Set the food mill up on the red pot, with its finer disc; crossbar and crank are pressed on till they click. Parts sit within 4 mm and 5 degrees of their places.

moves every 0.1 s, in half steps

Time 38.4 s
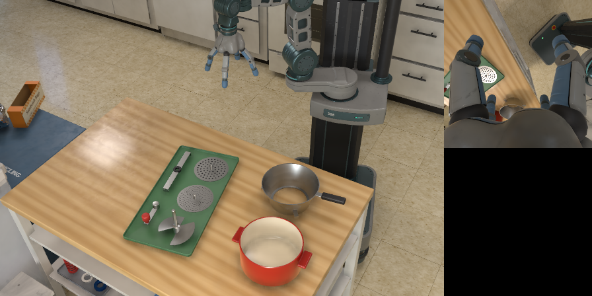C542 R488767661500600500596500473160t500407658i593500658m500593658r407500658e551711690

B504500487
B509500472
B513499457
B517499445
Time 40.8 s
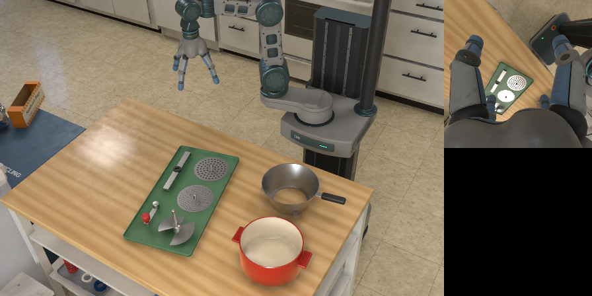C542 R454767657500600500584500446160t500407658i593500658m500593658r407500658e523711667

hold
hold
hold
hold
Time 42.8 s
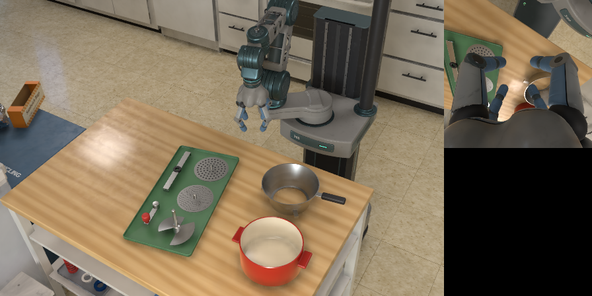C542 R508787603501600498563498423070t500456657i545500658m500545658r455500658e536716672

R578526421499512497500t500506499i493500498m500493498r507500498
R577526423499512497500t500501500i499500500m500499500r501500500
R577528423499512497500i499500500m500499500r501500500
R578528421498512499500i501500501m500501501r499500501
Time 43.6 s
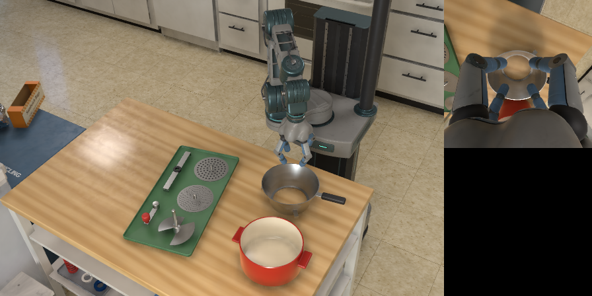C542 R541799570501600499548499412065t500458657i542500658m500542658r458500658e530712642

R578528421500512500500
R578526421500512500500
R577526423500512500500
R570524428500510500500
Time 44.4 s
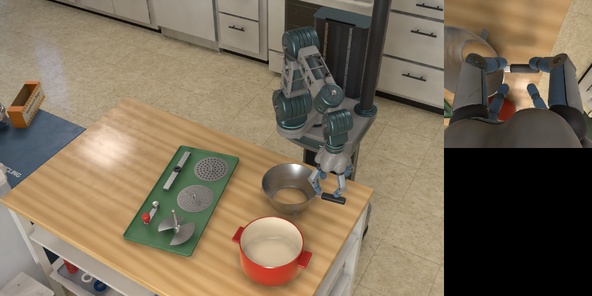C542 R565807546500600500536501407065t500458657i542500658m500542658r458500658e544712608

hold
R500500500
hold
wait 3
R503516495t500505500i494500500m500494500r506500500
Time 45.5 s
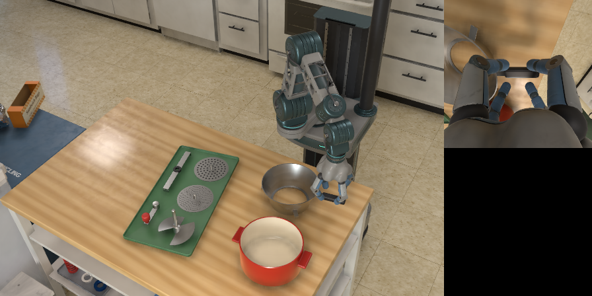C542 R567817543500600500536500407052t500464657i536500658m500535658r464500658e547713601

R500528500t500505500i494500500m500494500r506500500
R500514500t500505500i494500500m500494500r506500500
Rt500505500i494500500m500494500r506500500
Rt500505500i494500500m500494500r506500500
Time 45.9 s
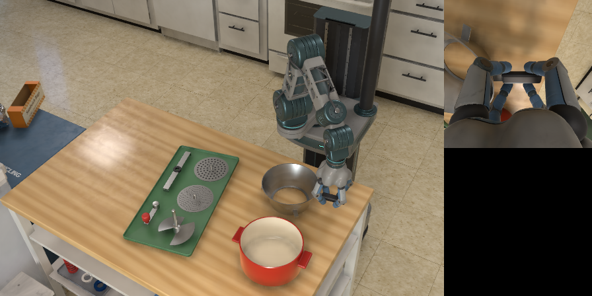C542 R567821543500600500536500407039t500470658i529500658m500529658r471500658e548714599

Rt500501500i498500499m500498499r502500499
Rt500508496i485500493m500486493r514500493
Rt500516492i473500486m500474486r527500486
Rt500522488i465500479m500466480r534500480
Ri467500480m500468481
Rt500519490i467500481
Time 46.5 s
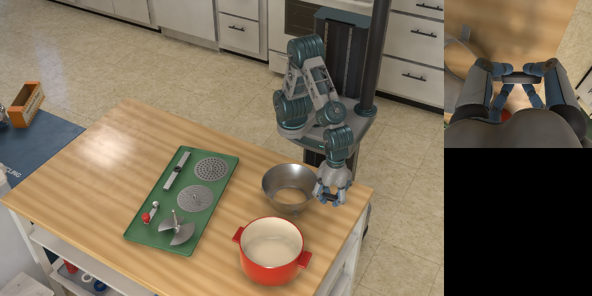C542 R567821543500600500536500407032t500474656i526500657m500525656r474500657e547714599

Rr532500482
Rt500519491
hold
R499494502
R499476502
R500452500
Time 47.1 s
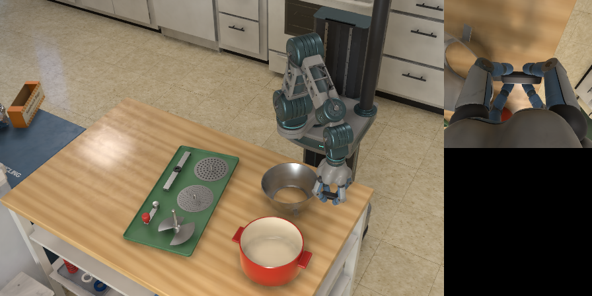C542 R567818543501600500536500407032t500474656i526500657m500525656r474500657e547714601

R498422495500498500500
R496400486501496503500
R488398471501490503500
R484410453503484504500e498504483
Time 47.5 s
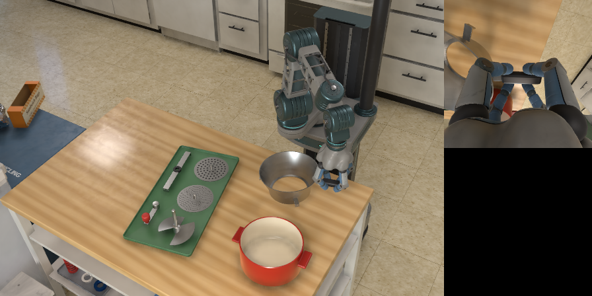C542 R565798539501600499541499409032t500474656i526500657m500525656r474500657e545712606

R475426432503478504500
R469442418503474504500
R467462408501470503500
R466482403500468504500
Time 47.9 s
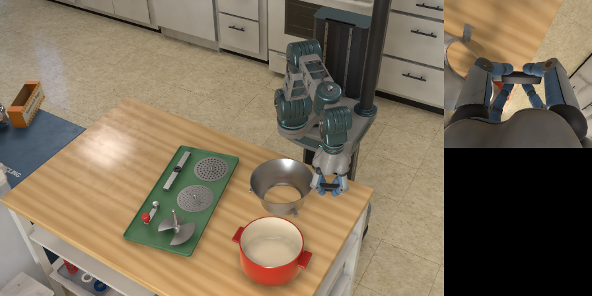C542 R558787521500600500559500419032t500474656i526500657m500525656r474500657e546715594

R462500401500468504500
R466512403500470504500
R471518414498474504500
R477520433498478504500
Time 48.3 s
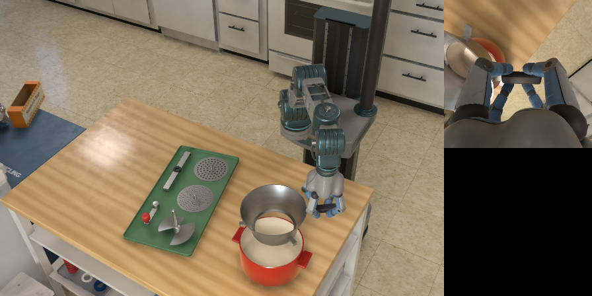C542 R550789502499600501574501433032t500474656i526500657m500525656r474500657e548725575

R486518458498486504500
R494516477498492504500
R500510491
hold
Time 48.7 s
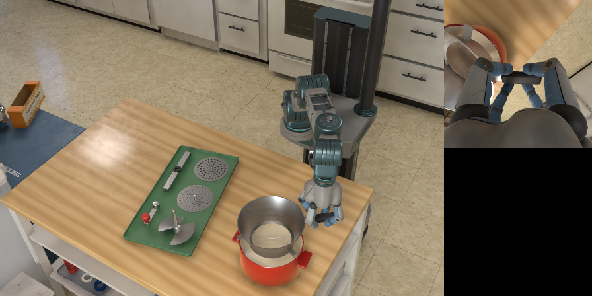C542 R549791497498600501578502437032t500474656i526500657m500525656r474500657e550729569

hold
R503504504498500504500i468500482m500469483r532500481
hold
R501502503498500504500
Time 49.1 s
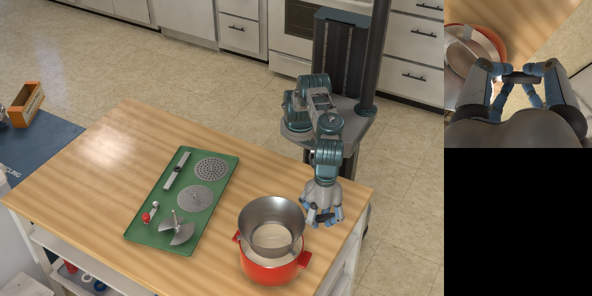C542 R549792497498600500578502437032t500474656i526500657m500525656r474500657e550729569

hold
hold
hold
hold
R502502505
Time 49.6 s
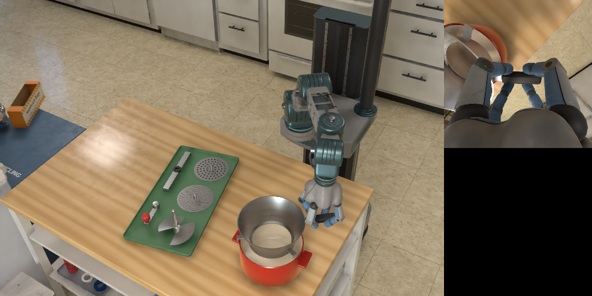C542 R549792497497600500578502437032t500474656i526500657m500525656r474500657e551729569

R502504505
hold
hold
hold
R501518503
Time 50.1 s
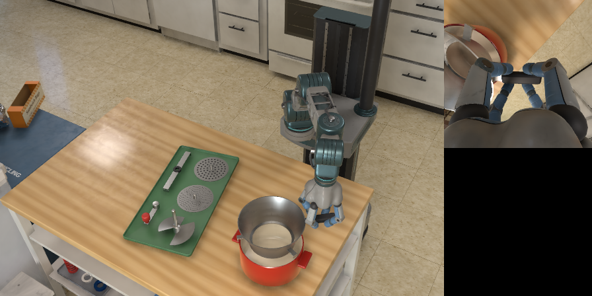C542 R549792497497600500578502437032t500474656i526500657m500525656r474500657e550728569

R501536503
R498540504
R499532502r533500480
R502524501
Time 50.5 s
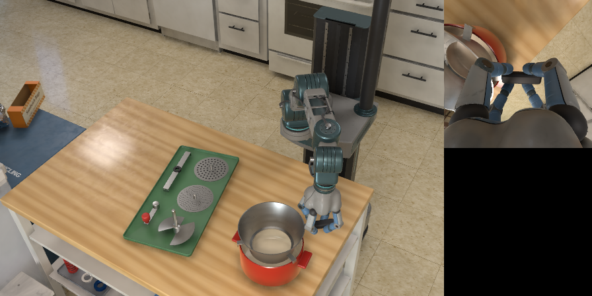C542 R549800498498600500578502437032t500474656i526500657m500525656r474500657e549729570

R500516500
R499506502
R499502502
hold
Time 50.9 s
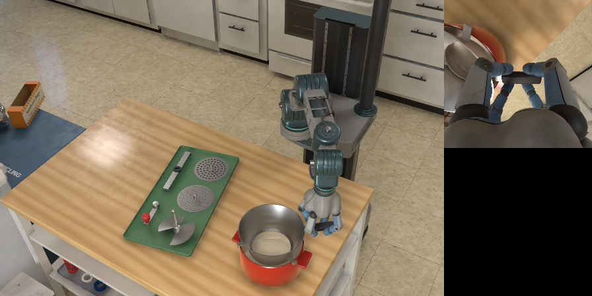C542 R549802498497600500578502437032t500474656i526500657m500525656r475500657e548729570

R500500500
hold
hold
R500500500501500498500t500510496i483500492m500484493r518500492
Rt500501500i500500501m500501500r500500499
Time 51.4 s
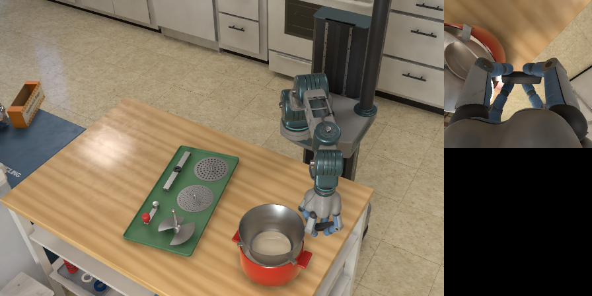C542 R549802498498600500578502437033t500474656i526500657m500525657r474500657e548729570

R499500502500500500500t500498500i502500500m500502500r498500500
R500500500t500496500i504500500m500504500r496500500
Rt500496500i504500500m500504500r496500500
R500496500t500497500i503500500
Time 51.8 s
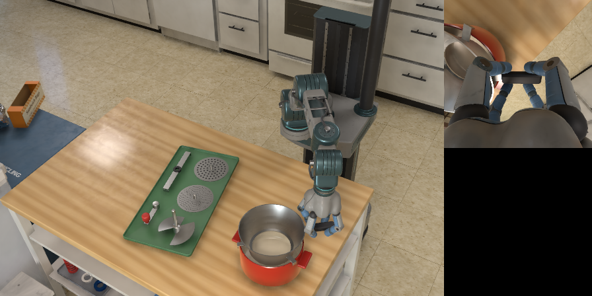C542 R549802498498600500578502437041t500470656i530500657m500530657r470500657e548729570

R500480500
R499462502t500499500i502500500m500502500r497500500
R489454508t500498501i502500500m500503500
R475456518i502500500
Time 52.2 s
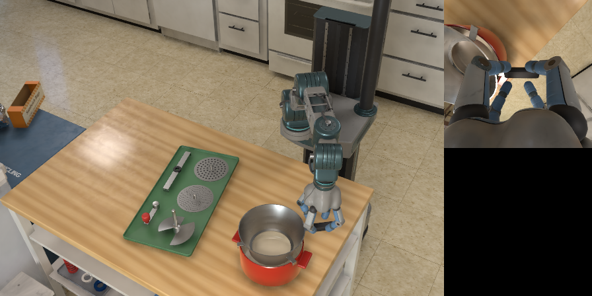C542 R548796498498600500578502437046t500468657i533500657m500532657r467500657e548728571

R450466535t500498501
R427474547i501500500r499500500
R414482556e445480552
R409490560e443482556
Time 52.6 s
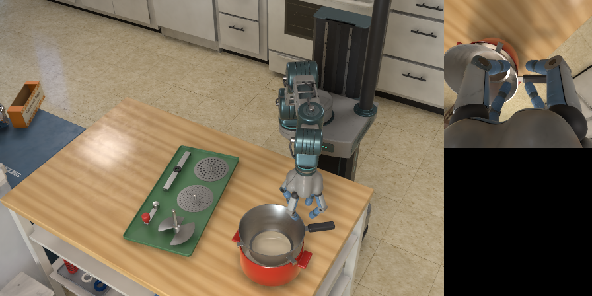C542 R535790507497600499578502437049t500466657i534500657m500534657r466500657e541723580

R408498562501500498500e449480554
R409502560e452482552
R409504560
R406508561
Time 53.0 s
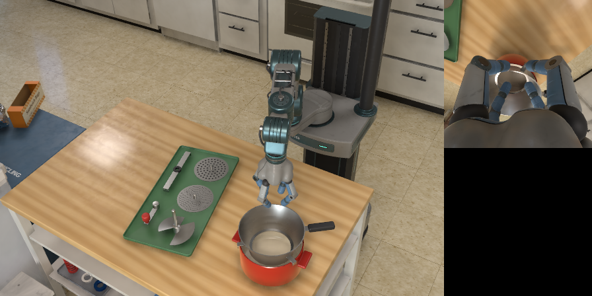C542 R515790521498600499578501437049t500466658i534500657m500534657r466500657e530719592

R408512562
R409516560
R409516560501500498500
R409520560
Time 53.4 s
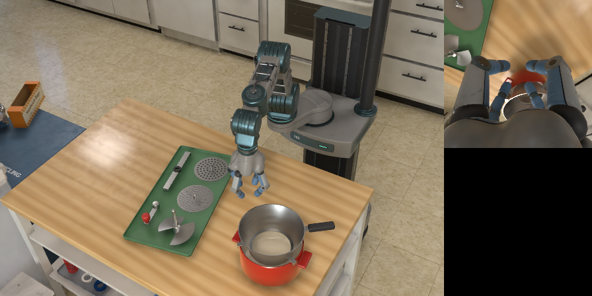C542 R496793534499600500578501437049t500466658i534500657m500534657r466500657e522718601

R410526559
R410528559
R412530560
R413530558
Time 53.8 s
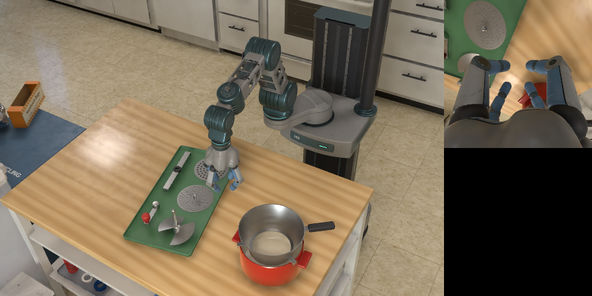C542 R477799546500600500578500437049t500466658i534500657m500534657r466500657e514718607

R413530558
R414530556
R420528553
R433524546500500500500
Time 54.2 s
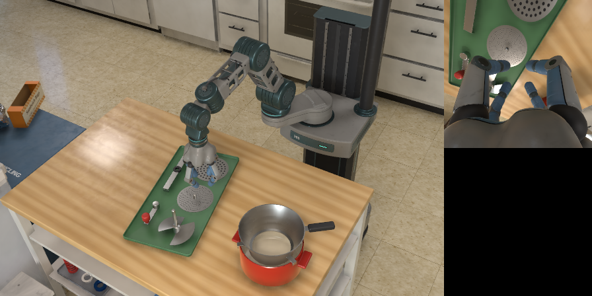C542 R458805558500600500578500437049t500466658i534500657m500534657r466500657e505721611

R452516531
R469510520
R486506509
R496502503
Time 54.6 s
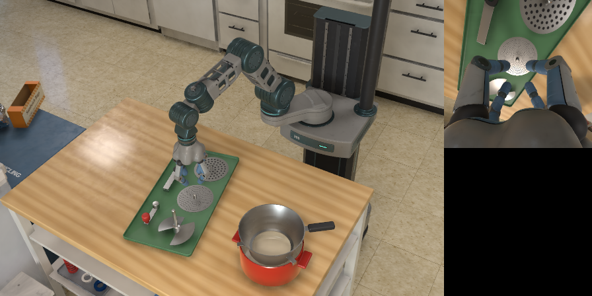C542 R451808563500600500578500438049t500466658i534500657m500534657r466500657e500722612

hold
hold
hold
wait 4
R501496498
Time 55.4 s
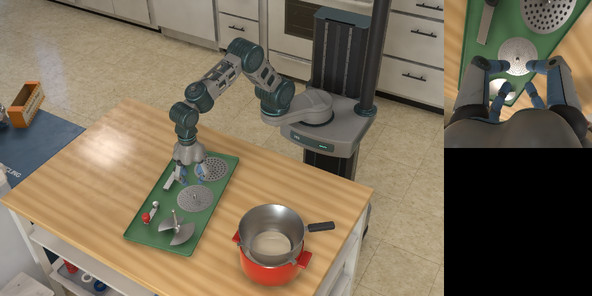C542 R451808563500600500578500437049t500466658i534500657m500534657r466500657e501722612

hold
hold
hold
R498520499t500505500i495500500m500496500r504500500
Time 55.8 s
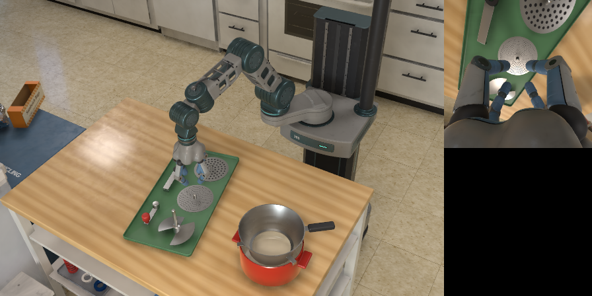C542 R451808563500600500578500437049t500466658i534500657m500534657r466500657e501722612

R498542499
R497562501t500505500i495500500m500496500r504500500
R497574501t500505500i495500500m500496500r504500500
R498574499t500505500i495500500m500496500r504500500
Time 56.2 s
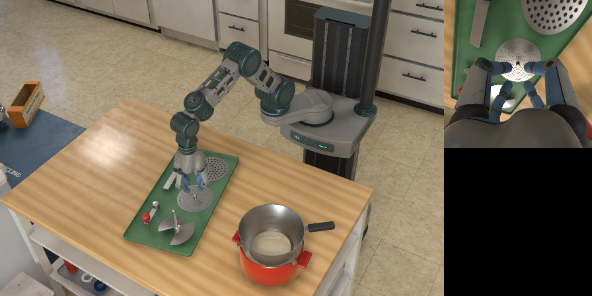C542 R451820563500600500578500437038t500472658i529500657m500530657r470500657e498725609

R498566499t500505500i495500500m500496500r504500500
R500548500t500505500i495500500m500496500r504500500
R500530500t500505500i495500500m500496500r504500500
R502514501t500505500i495500500m500496500r504500500
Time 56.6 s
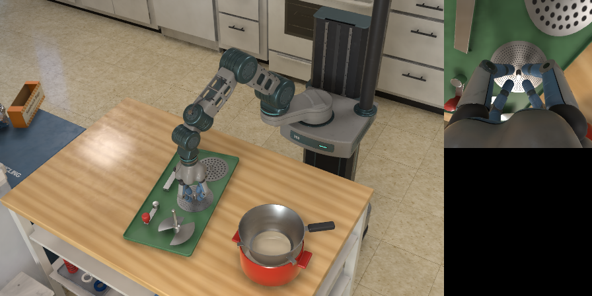C542 R450831563500600500578500437027t500479658i523500657m500525657r475500657e495729607

Rt500505500i495500500m500496500r504500500
Rt500505500i495500500m500496500r504500500
Rt500505500i495500500m500496500r504500500
Rt500505500i495500500m500496500r504500500
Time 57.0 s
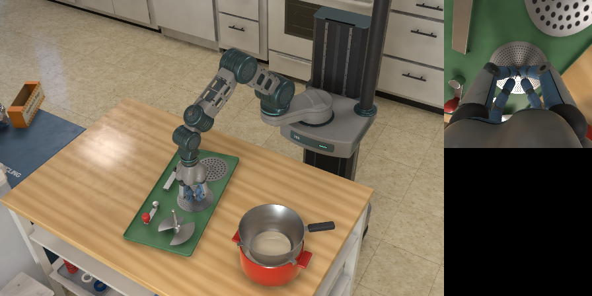C542 R451831563500600500578500437016t500485658i517500658m500520657r479500657e495729607

Rt500506500i495500500m500496500r504500500
Rt500500499i497500500m500496501r504500501
Ri500500499m500496500r505500500
Rm500501500r505500500
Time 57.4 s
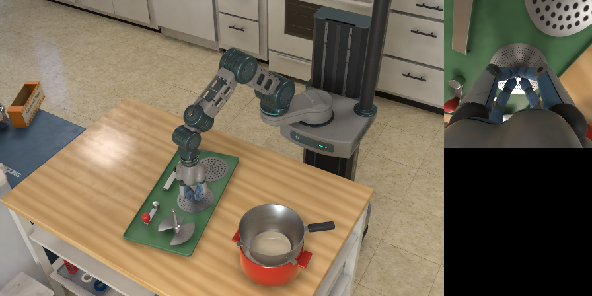C542 R451831563500600500578500437011t500487657i514500658m500517658r484500658e495729607

Rt500499500r506500499
Rt500502499i495500498m500495498r504500498
R500500500t500507497i488500494m500487494r510500494
Rt500511494i480500490m500480490r517500489
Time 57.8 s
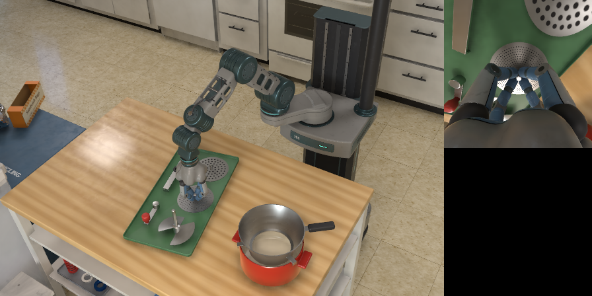C542 R451831563500600500578500437008t500488656i514500657m500515657r487500657e495729607

Rt500512494i479500488m500479489r520500488
Rt500511494i479500488
hold
Rm500480488
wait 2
R500488500
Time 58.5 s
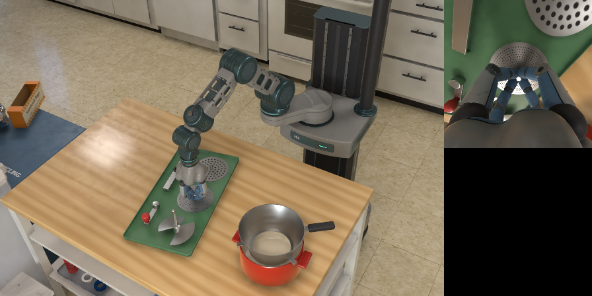C542 R451831563500600500578500437006t500489656i513500657m500514657r488500657e495729607

R501468498
R509444491
R521426477
R534420461
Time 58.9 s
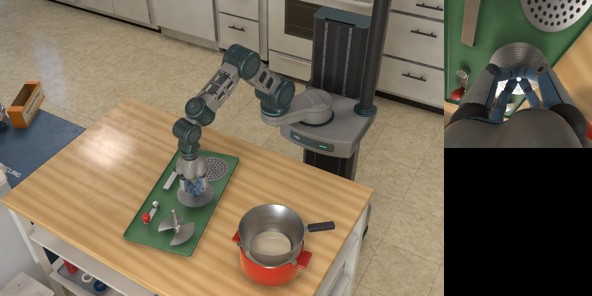C542 R453821561500600499578500437006t500489656i513500657m500514657r488500657e499725608

R545424449
R554430440
R558434438
R560438434
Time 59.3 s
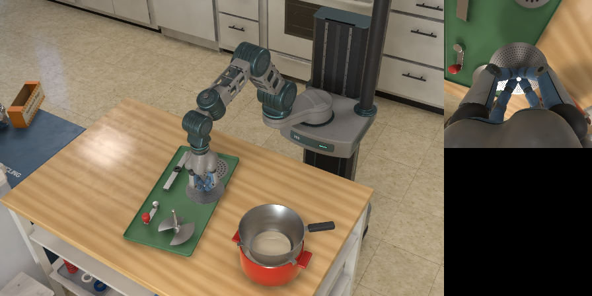C542 R463805549499600500578500437006t500489656i513500657m500514657r488500657e507722604

R560444434e523502469
R562448431501500498500
R562450431
R565454428
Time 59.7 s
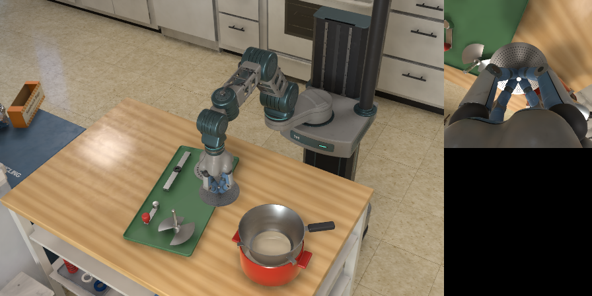C542 R476793534500600500578500437006t500489656i513500657m500514657r488500657e512723597

R568460427r518500489
R568468427
R568474423
R569486421
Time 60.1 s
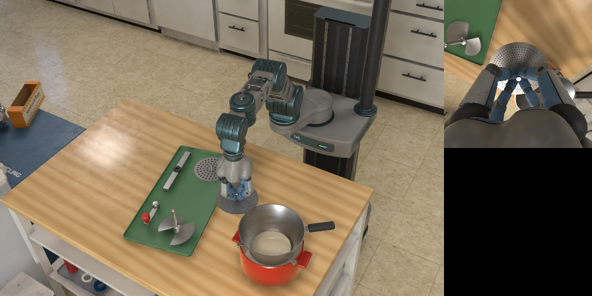C542 R490786519500600500578500437006t500489656i513500657m500514657r488500657e519726584

R571498422e525542436
R570508424
R567516425
R562522431
